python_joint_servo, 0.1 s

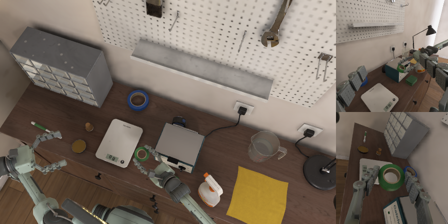R joints -21 127 41 136 -51 7 -21, 451 -1 212, 43 82 -37, 90 -36 25, 60. L joints 54 59 35 130 -66 87 33, 329 244 397, 66 -74 -7, -72 -66 20, 116. Torso joints 281. Camera 142 -235 1442, 39 15 -91, 36 -93 0
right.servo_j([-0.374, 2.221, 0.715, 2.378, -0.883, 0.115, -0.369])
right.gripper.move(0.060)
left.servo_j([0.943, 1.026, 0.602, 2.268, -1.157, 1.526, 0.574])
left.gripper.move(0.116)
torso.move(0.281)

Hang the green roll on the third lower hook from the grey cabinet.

right.servo_j([-0.364, 2.186, 0.706, 2.338, -0.928, 0.034, -0.415])
right.gripper.move(0.046)
left.servo_j([0.942, 1.026, 0.604, 2.268, -1.156, 1.527, 0.574])
